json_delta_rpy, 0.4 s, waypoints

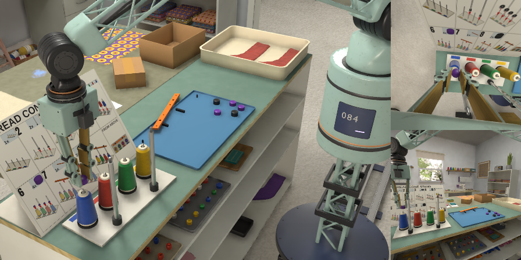R 914 -531 177, -2 -1 -100, -100 5 2, 26. Base. Camera 1592 202 931, -73 -42 -54, -50 87 1

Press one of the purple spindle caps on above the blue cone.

{"arm": {"position": {"x": 4.0, "y": 2.2, "z": -8.6}, "rotation": {"roll": 0.6, "pitch": -0.9, "yaw": 0.5}, "grip": 0.09}, "base": {"forward": 0.2, "left": 0.0, "turn_left": 0.0}}
